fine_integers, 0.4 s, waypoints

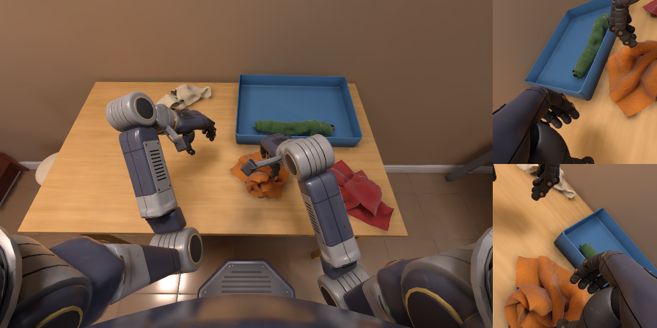R 409 -65 989, 0 0 -100, 96 26 0, 50, tips 15 15 124, 21 80 125, 4 80 125, -13 80 122, -27 82 109. L 468 131 1002, 0 -1 -100, -74 67 0, 55, tips 15 -12 124, 21 -82 126, 4 -82 125, -12 -82 122, -28 -84 109. Base. Head 0 60. Camera 100 0 1522, 50 0 -87, 0 -100 0
40874,-6512,98863,19026,24928,1,5025,1501,1455,12435,2108,7974,12538,428,7987,12534,-1272,8006,12153,-2699,8165,10910,46834,13110,100231,12766,-28669,79,5498,1505,-1191,12447,2074,-8153,12556,448,-8226,12526,-1235,-8248,12155,-2754,-8449,10924,0,0,0,0,10449

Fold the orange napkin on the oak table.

39736,-2515,93773,21941,22471,-10,5027,1522,1460,12439,2105,7984,12558,426,7972,12533,-1277,8075,12150,-2705,8147,10912,46779,17671,100232,11945,-29480,1759,5518,1519,-1157,12449,2077,-8146,12559,446,-8298,12546,-1238,-8228,12153,-2750,-8450,10964,-4,13,-4,-6,10446
